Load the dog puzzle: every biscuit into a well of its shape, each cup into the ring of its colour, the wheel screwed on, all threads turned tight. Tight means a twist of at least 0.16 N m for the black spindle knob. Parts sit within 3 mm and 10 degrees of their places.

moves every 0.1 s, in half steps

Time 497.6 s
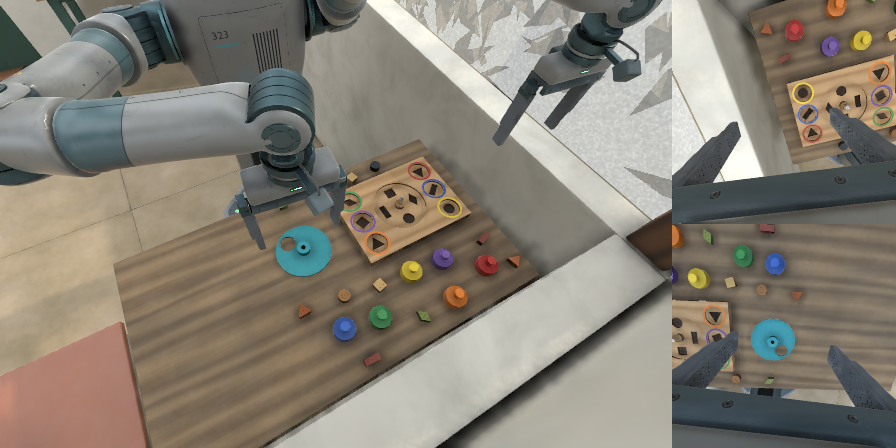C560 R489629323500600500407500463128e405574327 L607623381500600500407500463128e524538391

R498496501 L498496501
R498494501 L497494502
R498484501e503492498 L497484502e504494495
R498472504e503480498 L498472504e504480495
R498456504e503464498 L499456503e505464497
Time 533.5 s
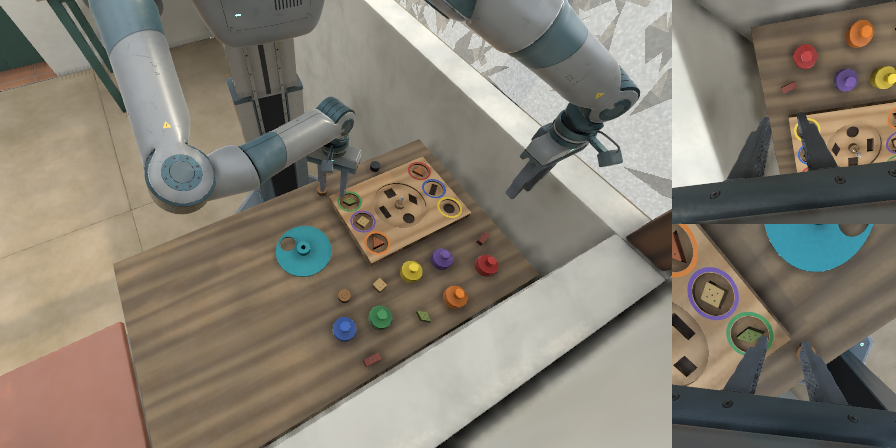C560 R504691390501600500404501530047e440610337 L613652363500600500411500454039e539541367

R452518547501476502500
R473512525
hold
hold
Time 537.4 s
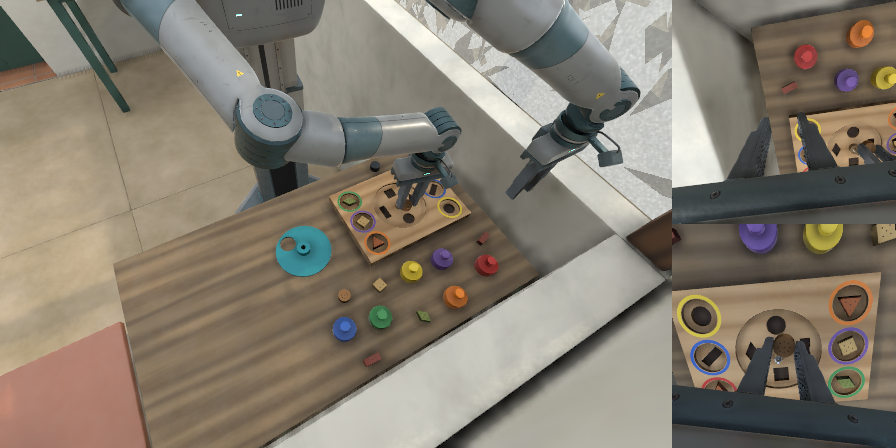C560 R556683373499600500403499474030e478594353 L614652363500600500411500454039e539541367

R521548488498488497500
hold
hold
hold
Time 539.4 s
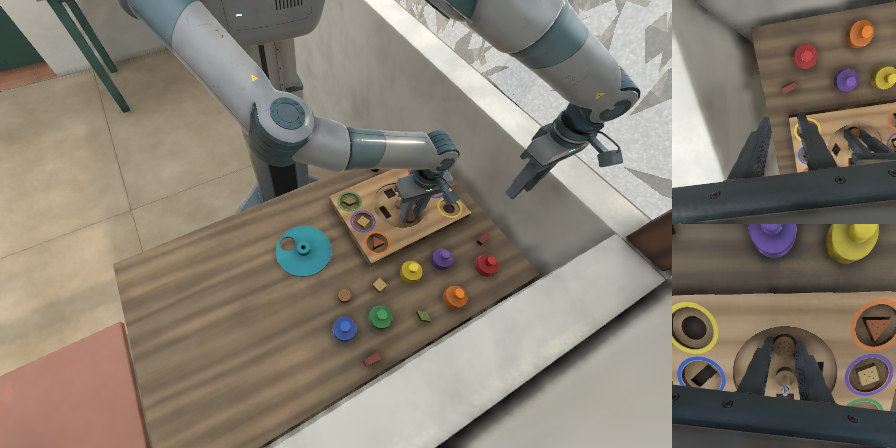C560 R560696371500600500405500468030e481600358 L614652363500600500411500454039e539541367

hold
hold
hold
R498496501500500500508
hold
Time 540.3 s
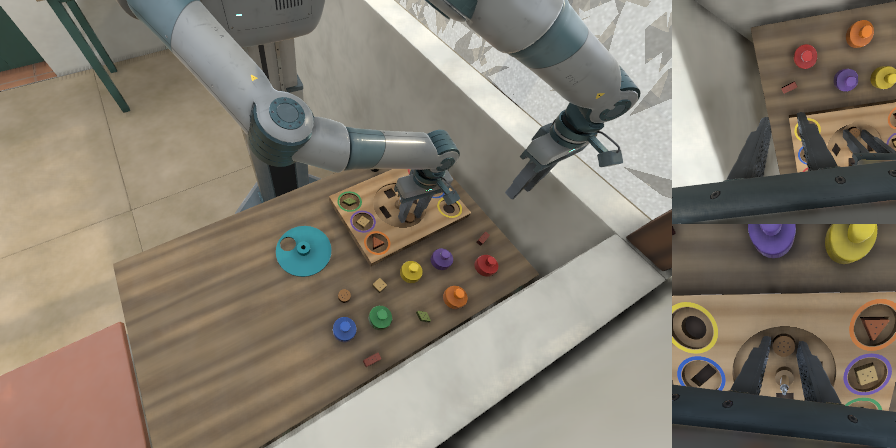C560 R560695371500600500405500468038e480600358 L614652363500600500411500454039e539541367

R497422502
R497406502
R497418502
hold
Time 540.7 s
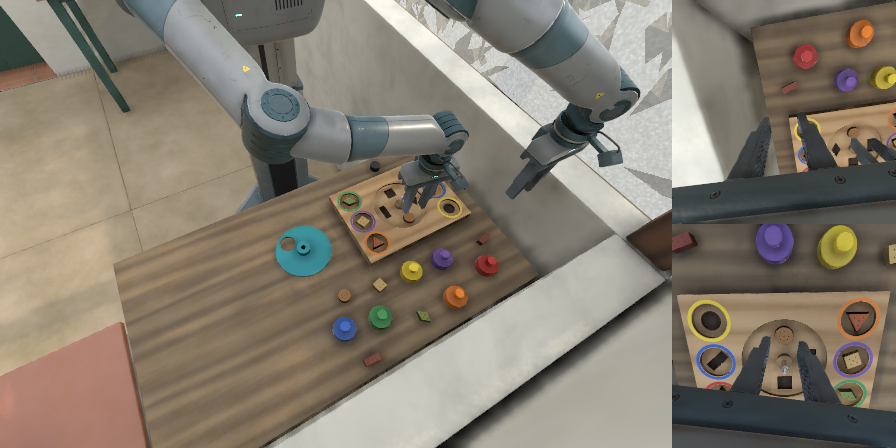C560 R560683371500600499405500468038e480593354 L614652363500600500411500454039e539541367

R497474502
R497490502
hold
hold
B500499499
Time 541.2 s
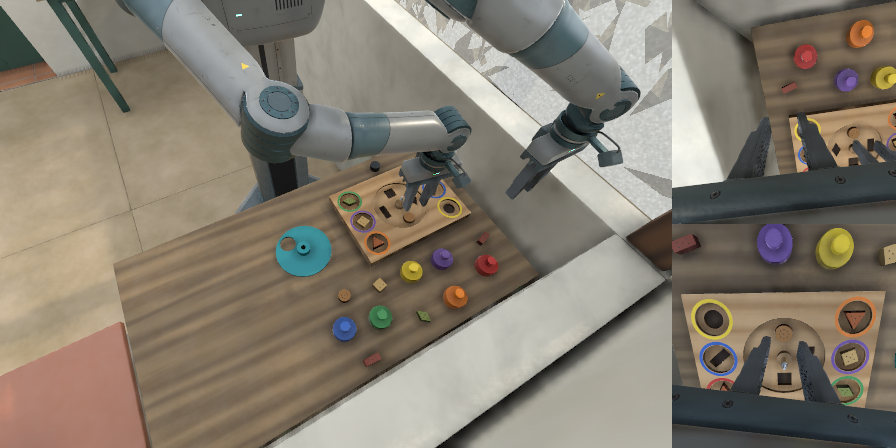C560 R560680371500600500405500468038e480591353 L614652363500600500411500454039e539541367

B501496493
B502489481
B504481467
B505474455
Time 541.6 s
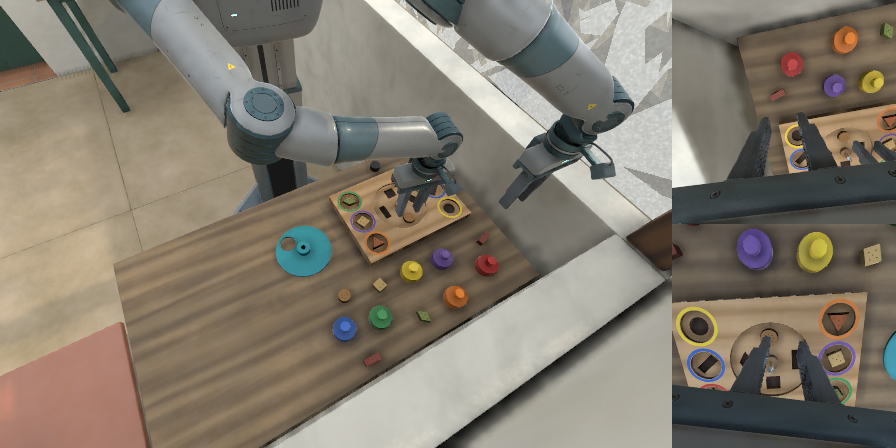C560 R553680364499600499404499473038e470591349 L606652354500600500409500458039e530541361

B506467444
B506462435
B507458429
R499494506 B507456425
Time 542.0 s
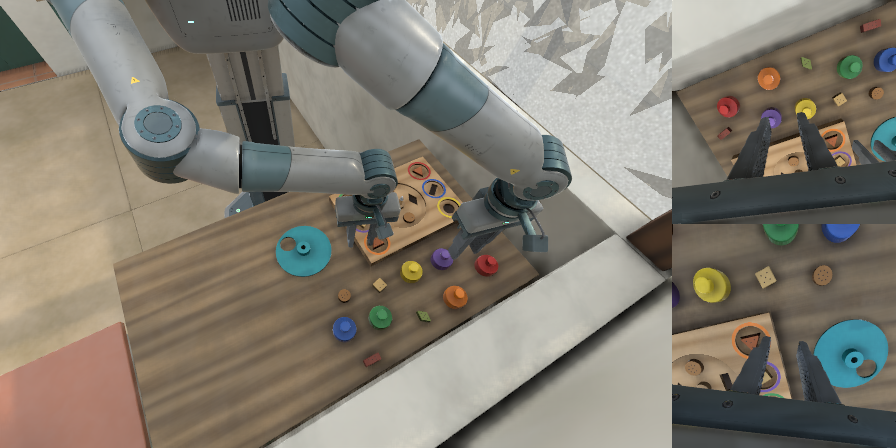C560 R517680340500600500400500491038e434591341 L567652320500600500403500476039e496541342

B507456423
B506457424
B506459427
B506462434
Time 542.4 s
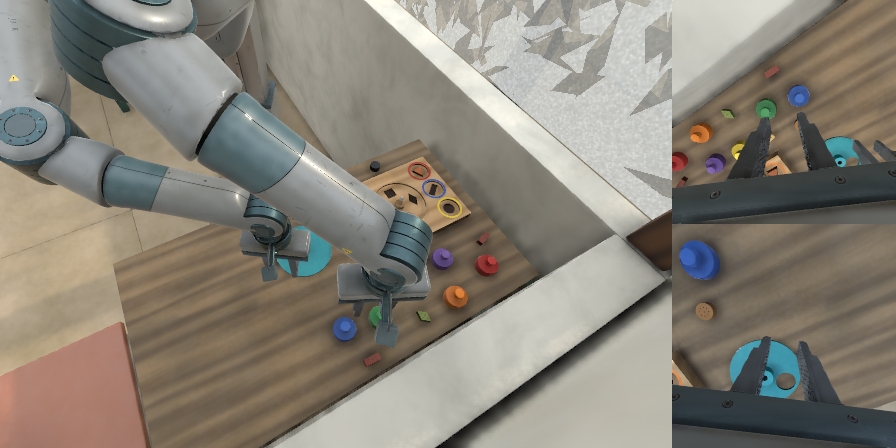C560 R472680321500600500401500513038e391591341 L516652290500600500400500498039e451541328

B506467443
B505473454
B504481466
B502489479
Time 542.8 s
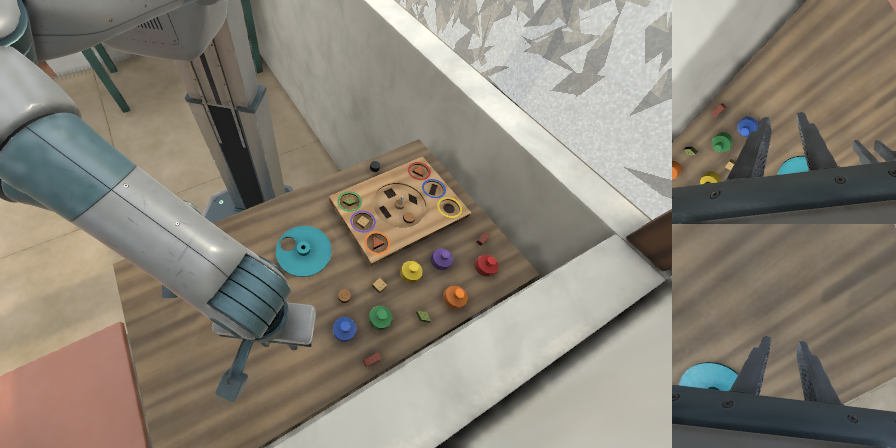C560 R440680315500600500404500527038e364591346 L479651278501600500401501512039e421541324

hold
hold
hold
hold
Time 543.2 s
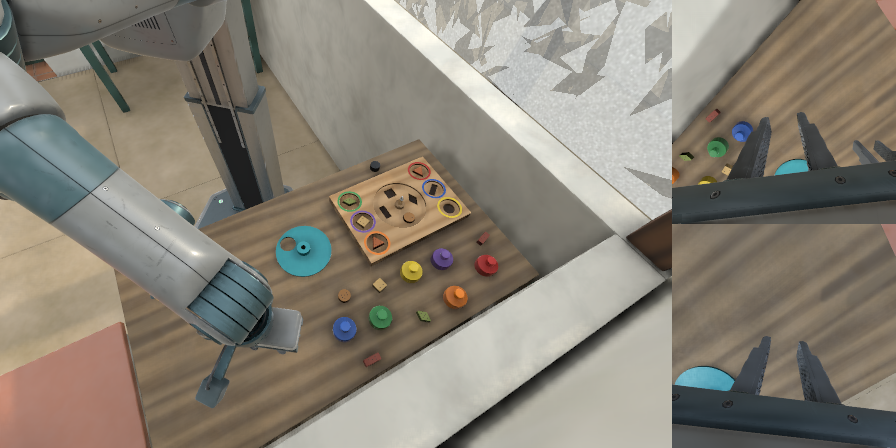C560 R439680315500600500404500528038e362591346 L478652277500600500401500513039e419541324

hold
hold
hold
hold
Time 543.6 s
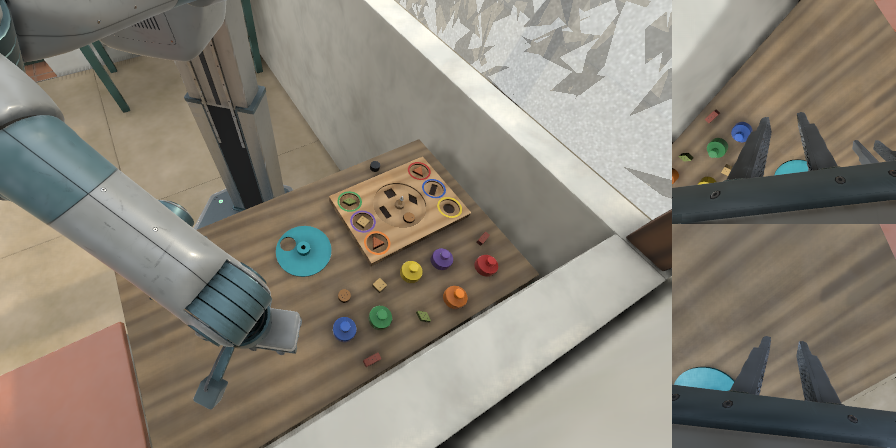C560 R438680314500600500404500528038e362591346 L477652277500600500401500513039e418541324

hold
R484496494 L518502517500506500505
R460496484 L537510533500512500500
R425496464 L571530558500524500500
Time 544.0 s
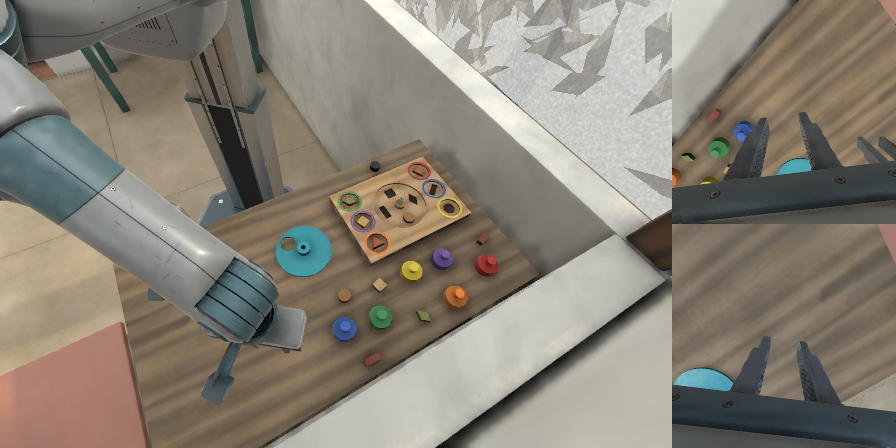C560 R436680313500600500404500528038e360591346 L479652279500600500401500516044e420541323

R398496448 L597548577500532500500
R378496437 L619564591500538500500
R370496433 L628572597500542500500e607536459
R369496431 L630576600500544500500
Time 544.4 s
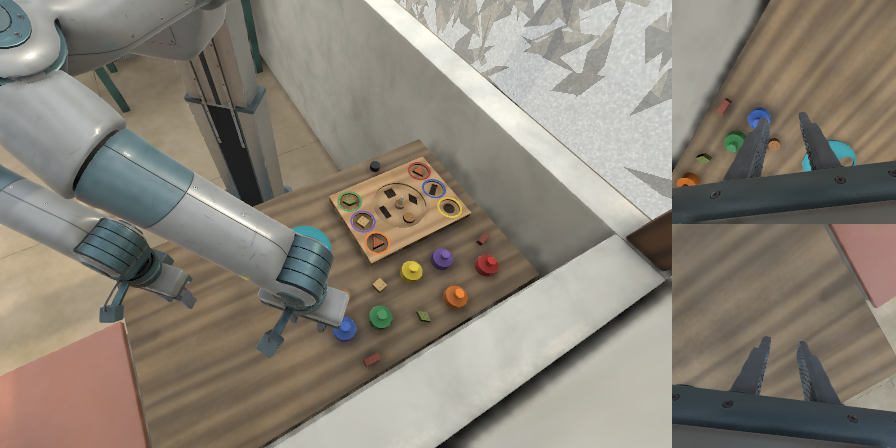C560 R419680304500600500404500528038e347590345 L496662291500600500406500534044e432544318

R368496432 L630578600500544500500
R368496432500500500500 L627580600500544500500
R373496436 L626580598500544500500
R392496447 L625580597499544498500
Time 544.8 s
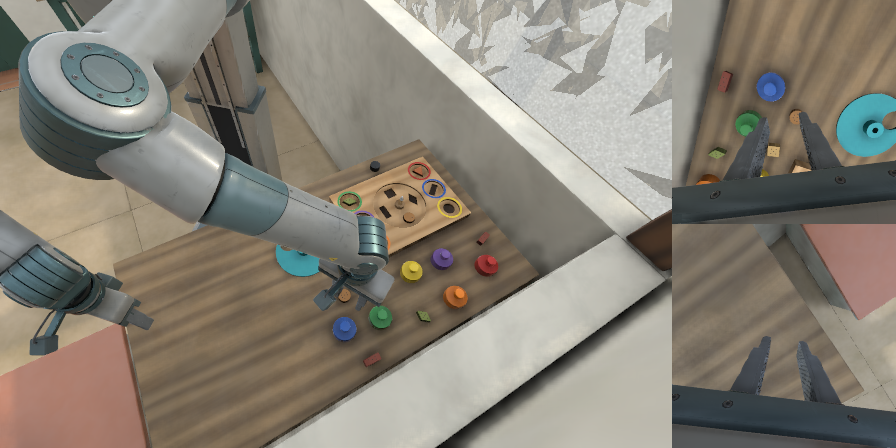C560 R401680294500600500404500528038e335588345 L514674305499600500415499553044e452553313

R421496462 L620578593499542498500
R454496478 L601564579499534498500
L576548560499526498500
L543526536
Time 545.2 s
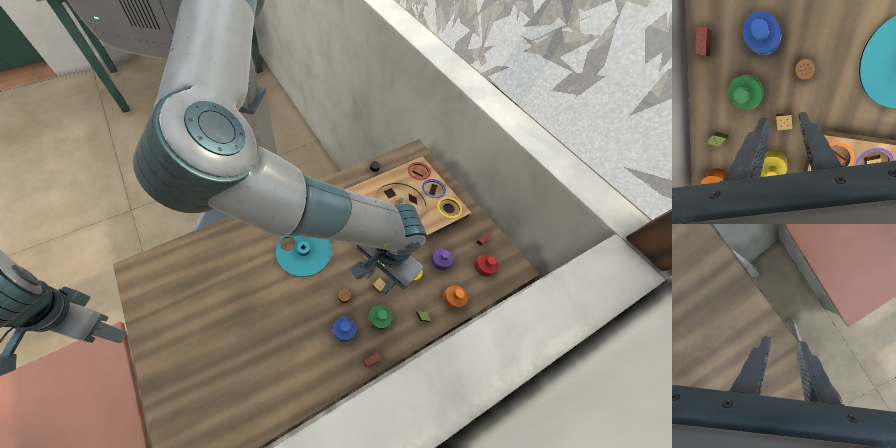C560 R389680287500600500404500528038e330588346 L534687320499600500430499571044e469565313

hold
hold
hold
L499496503
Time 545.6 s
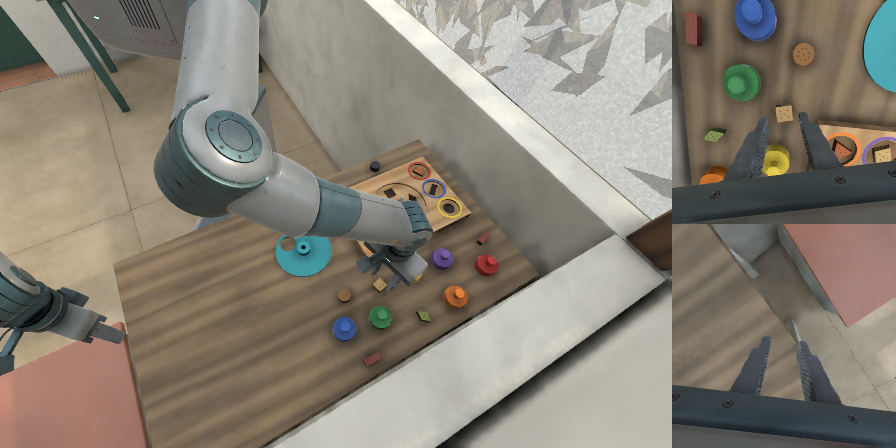C560 R388680287500600500404500528038e330588346 L536689322500600500432500573044e471567313

hold
hold
R498496504 L499520503500504500500
L498544501
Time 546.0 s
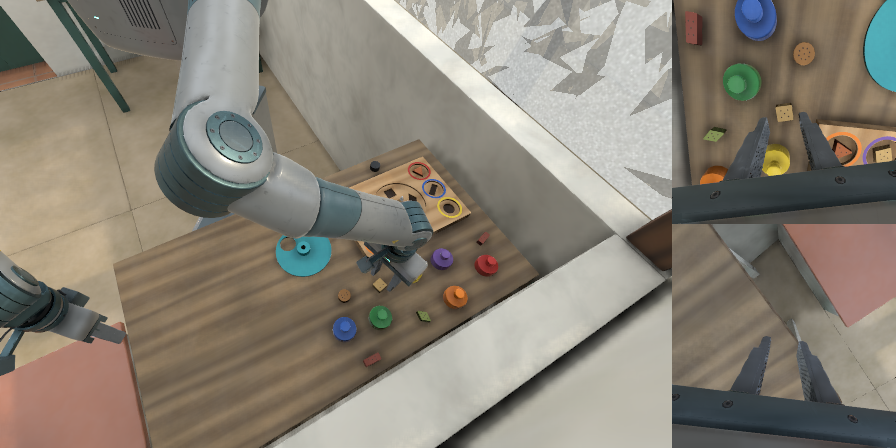C560 R388680287500600500404500528038e331588346 L537689322500600500432500574044e471568313

L497556502500504500500e497562507
L498550501e487572509
L498534504500502500500
L498518504
